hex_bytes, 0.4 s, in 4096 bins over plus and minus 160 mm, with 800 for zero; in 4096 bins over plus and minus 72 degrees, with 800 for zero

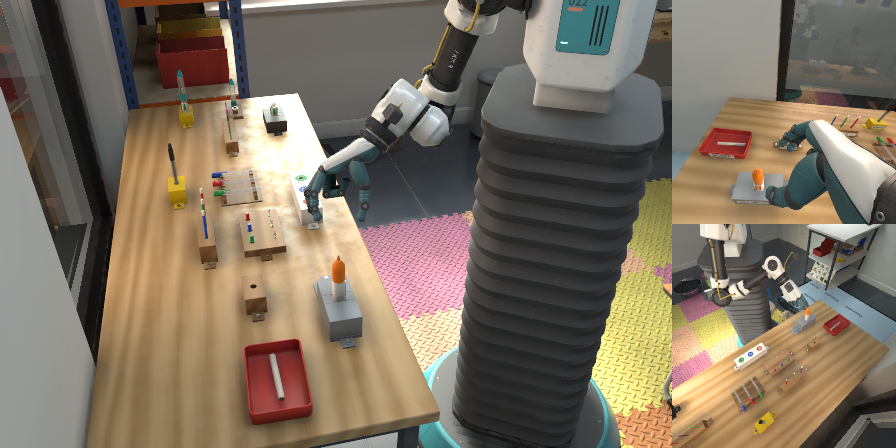R 0 598 895, -4 87 -50, -100 -1 6, 61, tips 15 9 124, 24 84 126, 6 85 125, -10 40 66, -21 39 60. Base. Camera 804, -1 57 82, 100 1 0

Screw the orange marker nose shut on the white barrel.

done
